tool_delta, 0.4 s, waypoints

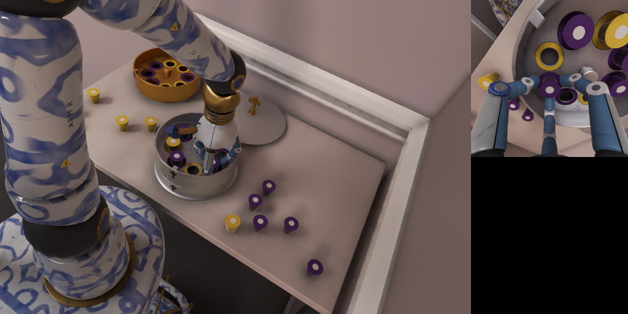R 30 584 463, 1 100 0, 24 -1 97, 35, tips 0 -25 146, 23 13 147, -22 13 147. Base. Camera 664, 11 77 63, 99 -14 0

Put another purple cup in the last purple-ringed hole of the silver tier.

R489501474500500495502t500499500i500500500m500501500 B500500500
